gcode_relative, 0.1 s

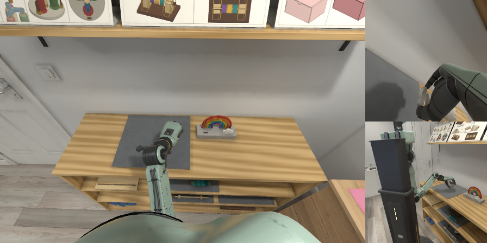R 497 -332 107, 17 -41 -90, 52 -74 43, 35, tips 18 20 149, 20 93 150, 8 54 76, -13 52 68. Base. Head -40 49. Camera 90 -49 789, 50 -41 -76, -64 -77 0

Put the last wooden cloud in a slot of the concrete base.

G91 G1 X-7.6 Y-16.9 Z1.4 A1.6 B-2.3 C-5.2 S19.5
